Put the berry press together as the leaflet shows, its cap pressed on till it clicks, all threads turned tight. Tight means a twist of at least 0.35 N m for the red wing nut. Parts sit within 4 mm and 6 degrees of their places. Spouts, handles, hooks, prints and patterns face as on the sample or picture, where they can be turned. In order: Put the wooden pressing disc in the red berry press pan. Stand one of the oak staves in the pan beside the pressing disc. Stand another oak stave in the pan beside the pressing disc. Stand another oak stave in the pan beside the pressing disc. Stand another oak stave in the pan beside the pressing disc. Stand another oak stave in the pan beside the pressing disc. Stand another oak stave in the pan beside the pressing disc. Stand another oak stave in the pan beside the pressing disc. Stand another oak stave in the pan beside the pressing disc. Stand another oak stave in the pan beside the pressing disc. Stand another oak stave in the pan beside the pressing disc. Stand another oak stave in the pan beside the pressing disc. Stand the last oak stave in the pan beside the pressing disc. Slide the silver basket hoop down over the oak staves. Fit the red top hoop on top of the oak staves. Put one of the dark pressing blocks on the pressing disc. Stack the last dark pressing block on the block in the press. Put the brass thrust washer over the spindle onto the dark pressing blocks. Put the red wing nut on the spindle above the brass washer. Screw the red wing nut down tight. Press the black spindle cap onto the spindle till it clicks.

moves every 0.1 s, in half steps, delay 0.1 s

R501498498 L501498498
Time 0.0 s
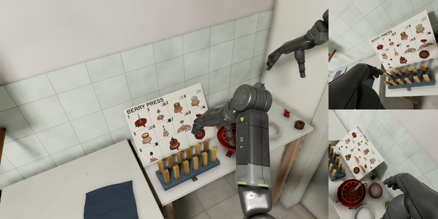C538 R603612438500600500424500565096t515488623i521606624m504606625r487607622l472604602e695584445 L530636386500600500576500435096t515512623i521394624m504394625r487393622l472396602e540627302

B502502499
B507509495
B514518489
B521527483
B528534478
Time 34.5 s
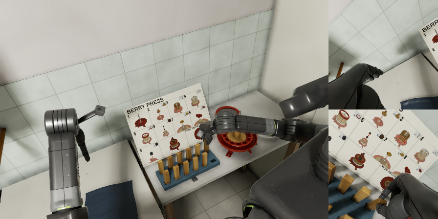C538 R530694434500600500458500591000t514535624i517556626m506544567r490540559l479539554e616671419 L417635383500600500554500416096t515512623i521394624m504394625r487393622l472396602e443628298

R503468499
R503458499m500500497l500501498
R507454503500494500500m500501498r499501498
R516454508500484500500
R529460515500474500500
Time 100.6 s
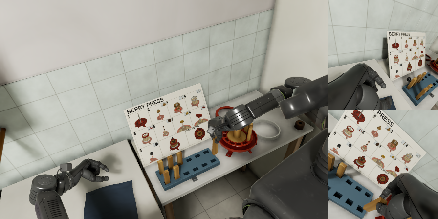C538 R542677422500600500458500591000t515536624i517558625m507545563r490543556l478541551e627634435 L428672381573567513518500402011t515472624i515434626m506457574r490460566l478461559e445638291

R600498542e628486477
R600498542e626482466
R600498542e621478456
R593500537e613476450
R584502533
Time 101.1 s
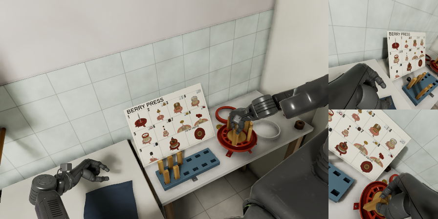C538 R567677433500600500458500591000t516536625i517558626m507545563r490543556l478542551e658629426 L428672381573567513518500402011t515472624i515434626m506457574r490460566l478461559e445638291

R554508520
R526516510
R506516502
hold
R500500500
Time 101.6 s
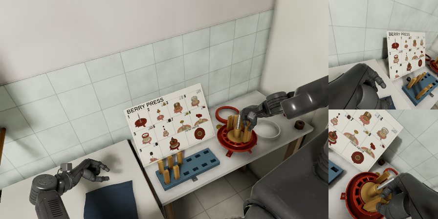C538 R577680436500600500458500591000t516536625i517558626m507545563r490543556l478542551e666628420 L428672381573567513518500402011t515472624i515434626m506457574r490460566l478461559e445638291

hold
hold
R502498501499502502500
R500500500500504500500
R498504499501506498500
R499508497
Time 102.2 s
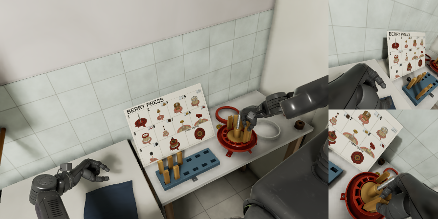C538 R576680437500600500459500591000t516536625i517558626m507545563r490543556l478542551e665629421 L428672381573567513518500402011t515472624i515434626m506457574r490460566l478461559e445638291

R500510500
R503510499500502500500
R503510499
R501512498
R500512500
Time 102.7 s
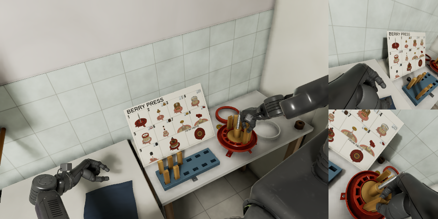C538 R576683437501600500461500592000t516536625i517558626m507545563r490543556l478542551e665630421 L428672381573567513518500402011t515472624i515434626m506457574r490460566l478461559e445638291

R500512500
R502510501
R503510499
R503506499
hold
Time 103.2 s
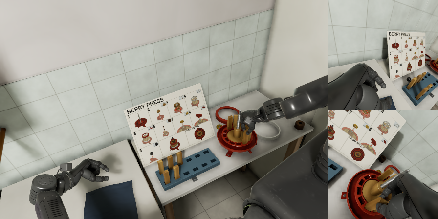C538 R576686436501600500461500592000t516536625i517558626m507545563r490543556l478542551e665631421 L428672381573567513518500402011t515472624i515434626m506457574r490460566l478461559e445638291

hold
R502500501t502509497i501491497
R502502501t500501500i500498500
Rt500499500i500501500
R503500499t500499500i500501500
R503488499t500498500i500502500
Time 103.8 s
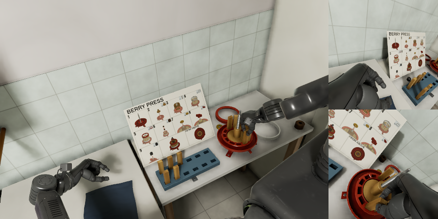C538 R576687437501600500461500592003t516534625i516560626m507545563r490543556l478542551e665631421 L428672381573567513518500402011t515472624i515434626m506457574r490460566l478461559e445638291

R499474497t500498500i500503500
R489456494t500494500i499506500m500499503r500499502l500499502
R475446486i499504500m500499504r500499504l500499503
R447458471m500499508r500497505l501498505
R420480457500498500500m499500505r500499506l501499503e402510551
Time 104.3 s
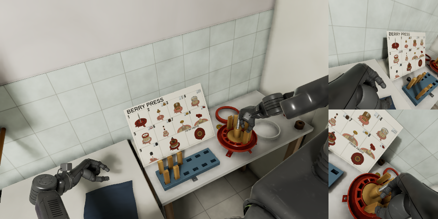C538 R571677434501600501461500592011t515529625i515565626m507544567r490541560l478541554e659630425 L429672381573567513518500402011t515472624i515434626m506457574r490460566l478461559e445638291

R406496450m499500504l501498504e380518551
R404498449500498500500m500500502r500501503e371518541
R403500451m500500502r500500502l500499503e369520530
R403498457m500500502r500500502e371512520
R399498467m500500502e376506511
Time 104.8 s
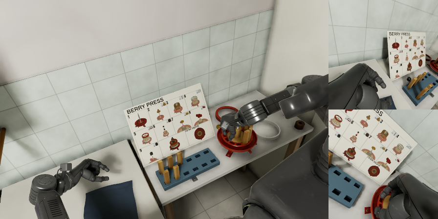C538 R546677422501600500460500592011t515528625i515565626m506544572r490541565l478539559e627634435 L428672381573567513518500402011t515472624i515434626m506457574r490460566l478461559e445638291

R400498477499498502500m500500502r500499501
R398498494m500500502
R397500506
R397508513
R400520510501498503500
